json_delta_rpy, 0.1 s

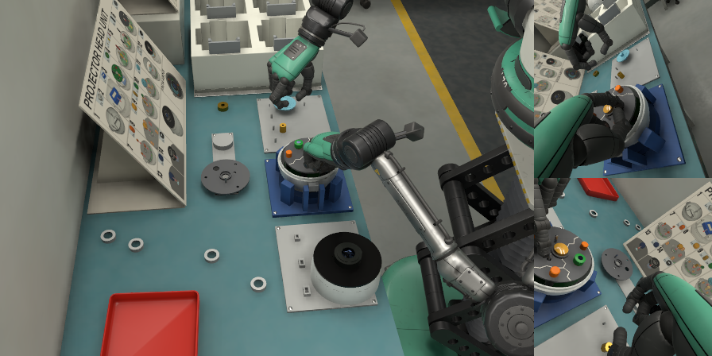R 493 -128 907, 0 0 -100, 77 63 0, 10, tips 18 29 106, 18 65 108, 7 43 74, -10 40 65, -21 39 59. L 416 64 886, 5 -6 -100, -43 90 -8, 0, tips 33 -78 94, 29 -112 120, 5 -40 64, -10 -37 59, -22 -37 54. Base. Camera 503 860 1672, 3 -71 -71, -100 -4 0

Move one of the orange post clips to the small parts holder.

{"right": {"position": {"x": -10.6, "y": 19.8, "z": 0.2}, "rotation": {"roll": 0.0, "pitch": -0.1, "yaw": 0.4}}, "left": {"position": {"x": 0.2, "y": -0.8, "z": -2.7}, "index": {"index_x": -0.4, "index_y": 0.8, "index_z": 0.9}}}
